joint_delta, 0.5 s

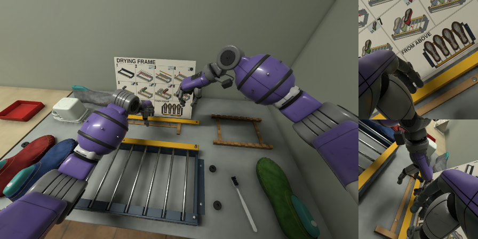R joints 81 39 -52 89 87 -70 -34, 544 -99 194, 3 7 -100, 31 95 7, 20, tips 15 29 124, 24 64 126, 6 64 125, -10 40 66. L joints 58 17 -35 86 22 -72 20, 593 82 73, -1 -2 -100, -97 24 0, 52, tips 15 -10 124, 24 -77 126, 6 -76 126, -10 -40 66. Torso joints 467. Base. Head -7 49. Camera 147 -10 552, 66 -9 -75, -13 -99 0

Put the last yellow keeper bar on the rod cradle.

R500500500499501500499501t500500500i500500500m500501501r500500500 L564441488333492575465480t500485499i500511499m500509499r500500498
